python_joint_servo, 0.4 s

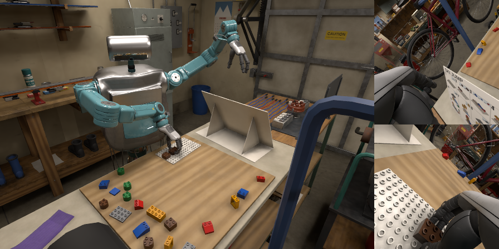R joints 99 -1 -107 117 47 -84 108, 361 86 38, 0 1 -100, 95 31 0, 30, tips 15 23 124, 24 68 125, 6 68 125. L joints 40 108 12 99 109 -94 12, 347 478 408, 0 0 -100, -100 0 0, 96, tips 15 12 123, 21 -106 124, 4 -106 125. Torso joints 293. Base. Camera 1198 -352 657, -76 47 -45, 52 85 1
right.servo_j([1.729, -0.010, -1.863, 2.048, 0.815, -1.463, 1.887])
right.gripper.move(0.030)
right.move_thumb(0.015, 0.023, 0.124)
right.move_index(0.024, 0.068, 0.125)
right.move_middle(0.006, 0.068, 0.125)
left.servo_j([0.703, 1.889, 0.216, 1.723, 1.905, -1.642, 0.212])
left.gripper.move(0.096)
left.move_thumb(0.015, 0.012, 0.123)
left.move_index(0.021, -0.106, 0.124)
left.move_middle(0.004, -0.106, 0.125)
torso.move(0.293)
base.move(0.000, 0.000, 0.000)

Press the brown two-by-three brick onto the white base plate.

right.servo_j([1.728, -0.009, -1.864, 2.052, 0.815, -1.464, 1.888])
right.gripper.move(0.041)
right.move_thumb(0.015, 0.018, 0.124)
right.move_index(0.024, 0.075, 0.125)
right.move_middle(0.006, 0.076, 0.125)
left.servo_j([0.703, 1.888, 0.214, 1.723, 1.904, -1.641, 0.212])
